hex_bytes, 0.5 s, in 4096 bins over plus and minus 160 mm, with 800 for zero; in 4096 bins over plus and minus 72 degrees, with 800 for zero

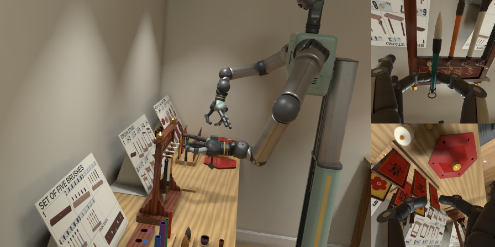R 203 546 2109, -19 93 -32, 78 -5 -62, 20, tips 0 -20 129, 23 103 129, 0 18 131, -23 103 129. L 42 490 1507, -100 1 -1, 1 0 -100, 8, tips 0 15 129, 23 -78 145, 0 -10 130, -23 -80 145. Base. Camera 743, 2 25 97, 100 -9 0

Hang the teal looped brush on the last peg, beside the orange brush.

800800800800800800D708008008008008008008008008008008008008A77EB85E808819811FFF800800800800800800800800800800800800800800800
